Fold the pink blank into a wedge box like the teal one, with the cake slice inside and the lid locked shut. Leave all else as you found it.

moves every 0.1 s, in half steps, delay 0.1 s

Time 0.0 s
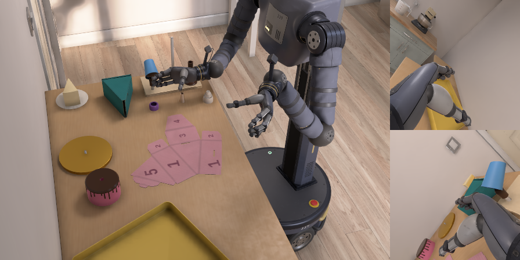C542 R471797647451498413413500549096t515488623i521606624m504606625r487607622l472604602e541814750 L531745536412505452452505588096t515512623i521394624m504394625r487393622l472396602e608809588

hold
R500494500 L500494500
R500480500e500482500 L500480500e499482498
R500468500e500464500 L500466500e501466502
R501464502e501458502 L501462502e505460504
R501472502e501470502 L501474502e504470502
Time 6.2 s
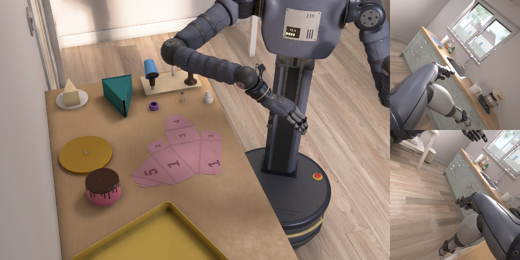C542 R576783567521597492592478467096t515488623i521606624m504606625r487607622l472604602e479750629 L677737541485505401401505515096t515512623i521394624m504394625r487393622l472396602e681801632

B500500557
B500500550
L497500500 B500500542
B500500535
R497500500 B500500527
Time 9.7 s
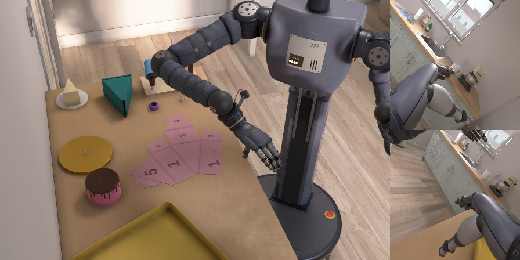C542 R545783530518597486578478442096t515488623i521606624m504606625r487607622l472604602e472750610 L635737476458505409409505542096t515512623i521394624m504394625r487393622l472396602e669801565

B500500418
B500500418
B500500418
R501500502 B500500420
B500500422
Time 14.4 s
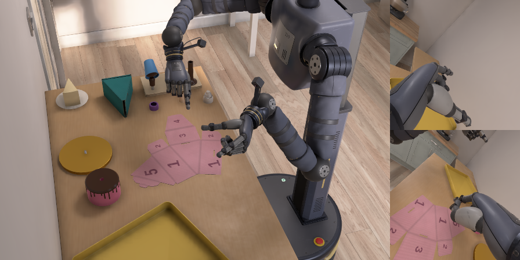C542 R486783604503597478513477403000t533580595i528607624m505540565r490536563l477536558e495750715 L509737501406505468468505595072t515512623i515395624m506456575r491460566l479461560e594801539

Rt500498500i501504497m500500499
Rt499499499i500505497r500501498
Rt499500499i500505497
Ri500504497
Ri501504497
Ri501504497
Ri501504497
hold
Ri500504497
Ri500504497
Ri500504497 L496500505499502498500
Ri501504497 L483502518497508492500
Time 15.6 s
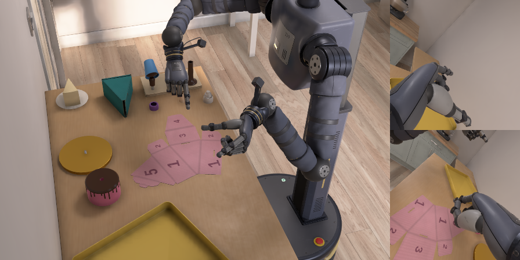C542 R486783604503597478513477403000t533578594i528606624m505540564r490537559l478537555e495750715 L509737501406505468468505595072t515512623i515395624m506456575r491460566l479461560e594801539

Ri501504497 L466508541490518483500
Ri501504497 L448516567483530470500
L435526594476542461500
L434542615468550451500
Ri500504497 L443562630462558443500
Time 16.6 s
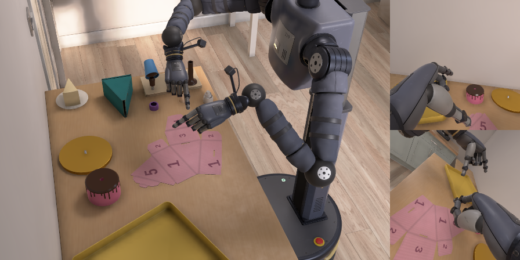C542 R486783604503597478513477403000t533578594i528606624m505540564r490537559l478537555e495750715 L492768555434574515563543564072t515512623i515395624m506456575r491460566l479461560e593789522

L570616570459562446500e512456459
L574600549466554451500e509460466
Ri500504497 L570580533473546460500e508466474
Ri500504497 L557558520483534470500e508476481
L538536511490520480500e504484489
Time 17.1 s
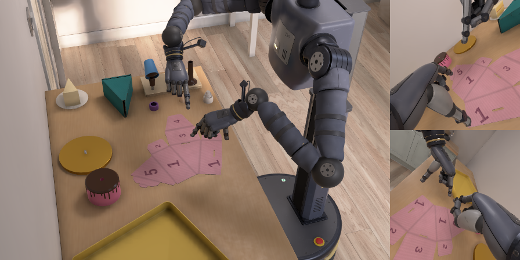C542 R486783604503597478513477403000t533578594i528606624m505540564r490537559l478537555e495750714 L512798572482598504598518505072t515512623i515395624m506456575r491460566l479461560e595778512

Ri501504497 L518516504496510491500e502492496
Ri501504497 Le499496498
Ri501504497
Ri501504497 L500498500500500500500
Ri500504497
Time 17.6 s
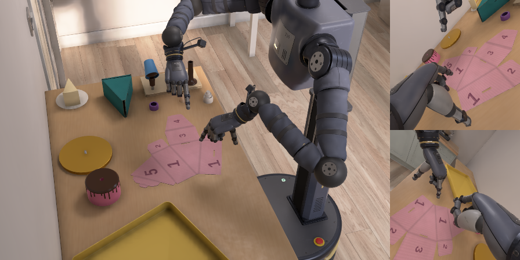C542 R486783604503597478513477403000t533578594i528606624m505540564r490537559l478537555e495750715 L517803573491600501599509495072t515512623i515395624m506456575r491460566l479461560e596776510

Ri500504497
Ri500504497
Ri501504497
Ri501504497
Ri501504497
Ri500504497
Ri500504498
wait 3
R500512500 L500506500t500495502i500511502
R500524500 L500510500t500488501i500518498
R501532502 L497514500t500489501i500515496
R501538502 L497516500t500489499i500512487
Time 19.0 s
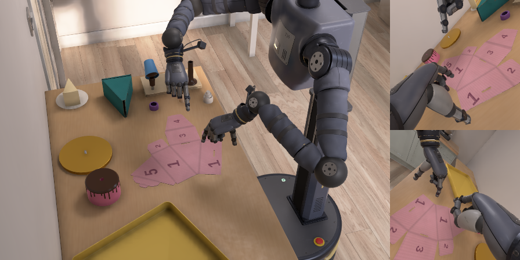C542 R486785604503597478513477403000t533578594i528606624m505540564r490537559l478537555e495752715 L517804573491600501599509495060t515506624i515406625m506456575r491460566l479461560e597776510

R500546500 L500518500t500490494i501509487
R502552499 L500520500t500488486i500504492
R503556500 L499520498t501489487i500500499
R501558502 L499522498t500491499i501508497m500500498r499500499l500500499
R500558500 L499524498t499502502i500502497m500500499r499500500l500501500
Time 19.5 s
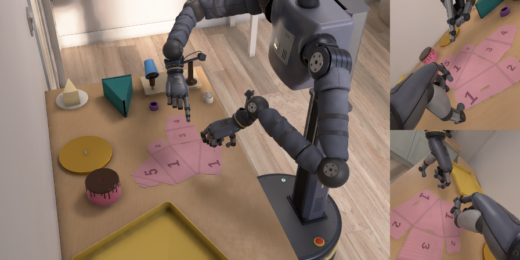C542 R487798604503597478513477403000t533578594i528606624m505540564r490537559l478537555e497758714 L517809573491600501599509495034t516487613i515420611m506456575r491460566l479461560e598778511

R500560500e508520497 L499522498t500500495i500500498l500500501
R501558502 L499520498t500501493i500497499m500500501
R501552502 L499520498
R501546502 L500518500t500500497
R500540500 L500516500500502500500l500500499
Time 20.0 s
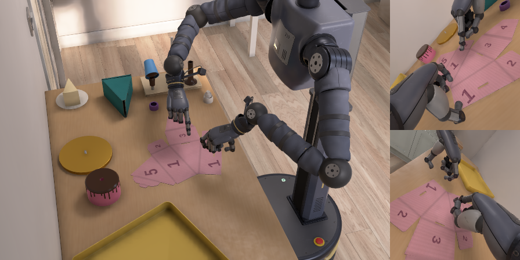C542 R487814604503597478513477403000t532578594i528606624m505540564r490537559l478537555e500764714 L517815572491600501599509495031t516485609i516422608m506456574r490460566l478461560e601779512

R500534500 L499514498
R500528500 L499512498
R500514500
hold
L500500500
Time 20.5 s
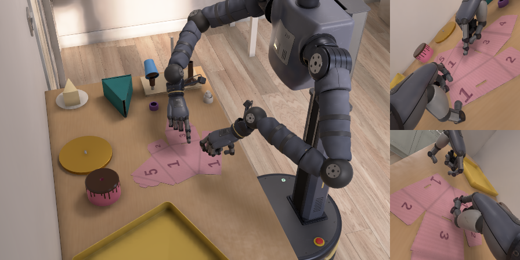C542 R487823604503597478513477403000t532578594i528606624m505540564r490537559l478537555e502768712 L516819572491600501599509494030t516484607i516422608m506456574r490460566l478461559e602779512

hold
R501502502 L500502500
R501516502 L501518502
R502530503 L501534504
R502532503 L501538504
R501526502 L501536502
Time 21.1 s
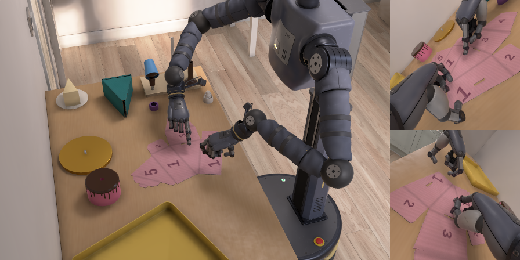C542 R487826604503597478513477403000t532578594i528606624m505540564r490537559l478537555e503770712 L516822572491600501599509494030t516484607i516422608m506456574r490460566l478461559e602781513

R501522502 L501528502
R500520500 L501522502
R500518500 L498518501
R501518502i501504497 L497518500
R501516502i501503497
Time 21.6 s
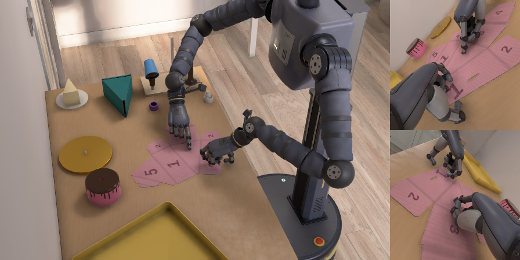C542 R487832604503597477513477404000t532578594i528607624m505540564r490537559l478537555e504773711 L516830573491600501599509494030t516484607i516422608m506456574r490460566l478461559e604783515

Ri501502497
hold
hold
Ri500496500 L502502499
Ri500495501 L500504500
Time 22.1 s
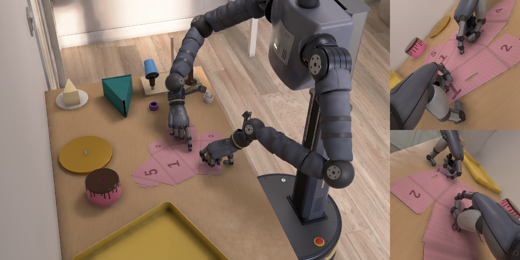C542 R487833604503597476513476404000t532578594i529612619m505540564r490537559l478537555e505774711 L516831573491600501599509494030t516484607i516422608m506456574r490460566l478461559e604783516

Ri500494502 L500504500
Ri500496502 Lt500501500
Ri500495502
hold
Ri500494503 L499504498
L495504496
Ri500493503 L491504494
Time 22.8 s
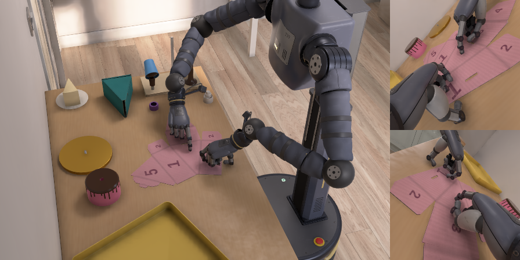C542 R487833604503597476513476404000t532578594i529611619m505540564r490537559l478537555e505774711 L516831573491600501599509494030t516484607i516422608m506456574r490460566l478461559e604783516

Ri500496502 L489504496
L488504497
Ri500496502 L489504498
L489504498
Ri500495503
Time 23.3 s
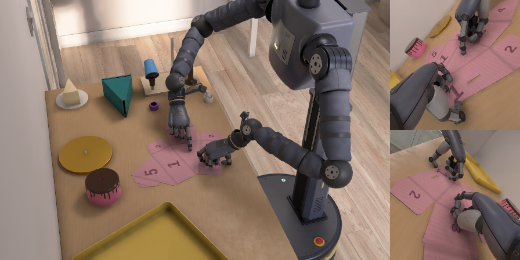C542 R487833604503597476513476404000t532578594i529611620m505540564r490537559l478537555e505774711 L514831572492600501599508494031t516485607i516422608m506456574r490460566l478461559e603784516

hold
Ri501495502
Lt500499500
L494502499500500503500
Ri501496501 L497498500499500506500
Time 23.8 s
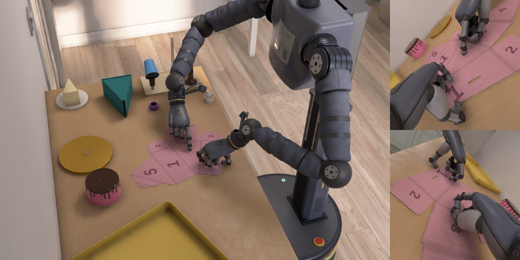C542 R487833604503597476513476404000t533578594i528610621m505540564r490537559l478537555e505774711 L514831572491600501599509494032t516486607i516422608m506456574r490460566l478461559e602784516

L497494500500500513500t500498500
L500490500502500519500
L501486502502500529500t500498499
Ri501495502 L503486500501500534500e551496504
L503486500502500536500
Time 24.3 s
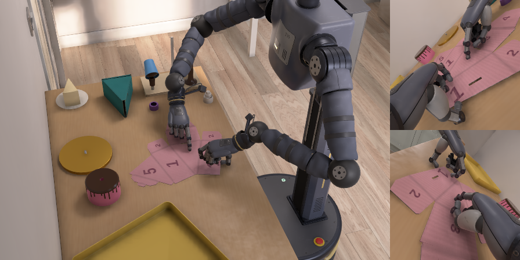C542 R487833604503597476513476404000t532578594i529610621m505540564r490537559l478537555e505774711 L513829572474596501596526495031t515485608i516422608m506456574r490460566l478461559e609784516

L503486500503500538500t500498499
L503486500502500539500
L504486502500500537500
L503484500502500536500t501499499
L502482499502500533500
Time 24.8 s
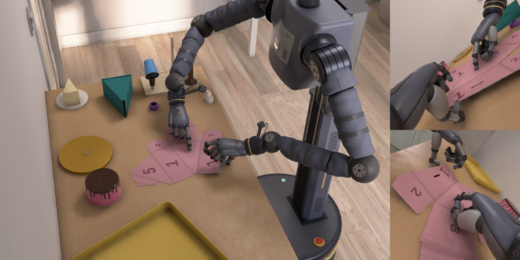C542 R487833604503597476513476404000t532578594i529610622m505540564r490537559l478537555e505774711 L513823572439579504579561495030t515484607i516422608m506456574r490460566l478461559e629788527

L497478500500500523500
L490468500498500511500
L480462500
L473462500
L466468505t500501500
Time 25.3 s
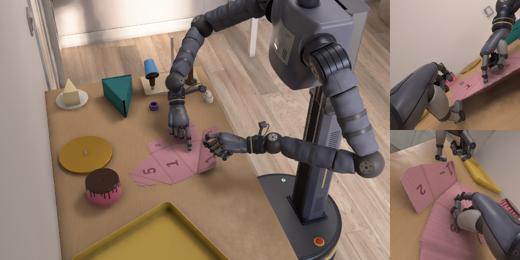C542 R487833604503597476513476404000t532578594i529610621m505540564r490537559l478537555e505774711 L510816572431572504572569495030t516484607i516422608m506456574r490460566l478461559e632790532

L461472512
Ri501496501 L454482509500500497500e440508480
L448492504499500496500e434506482
L444498502499500496500e433506488
L445498504501500494500e437506492
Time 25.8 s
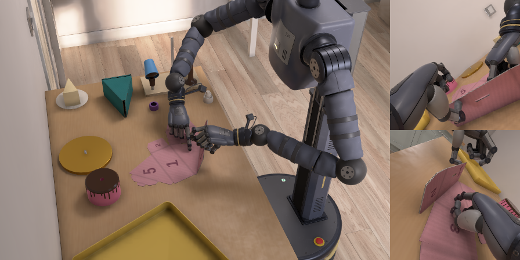C542 R487833604503597476513476404000t532578594i529610621m505540564r490537559l478537555e505774711 L498810574433574504574568495031t516485607i516422608m506456574r490460566l478461559e617791526

L448504501500500493500
L456508501501500494500
L473506500500500497500
Ri501495502
hold
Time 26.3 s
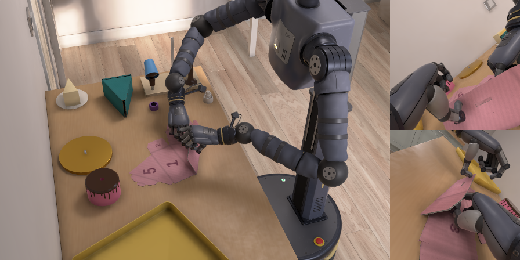C542 R487833604503597476513476404000t532578594i529610621m505540564r490537559l478537555e505774711 L488811575436577504577564495031t516485607i516422608m506456574r490460566l478461559e603792525

hold
hold
L502498499t499500500
L506482495
L511466492
